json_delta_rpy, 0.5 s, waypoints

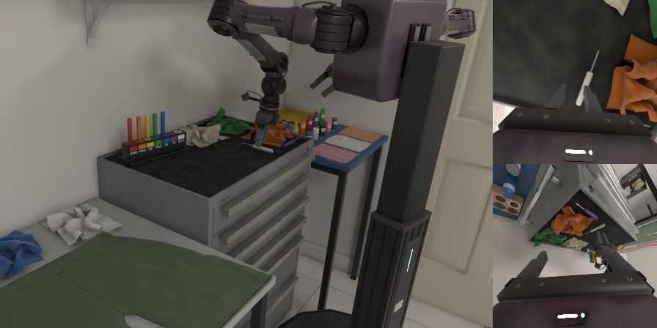R 404 -190 1158, 35 66 -67, -88 47 0, 110. L 408 100 1002, 13 7 -99, 48 -88 0, 34. Base. Camera -652 1168 1545, 67 -64 -39, -67 -74 7

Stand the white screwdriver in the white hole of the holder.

{"right": {"position": {"x": 0.0, "y": 0.4, "z": 0.2}}, "left": {"position": {"x": -5.3, "y": -24.3, "z": -19.5}, "rotation": {"roll": 2.7, "pitch": -4.8, "yaw": -12.8}}, "base": {"forward": -0.1, "left": -0.1, "turn_left": 0.0}}
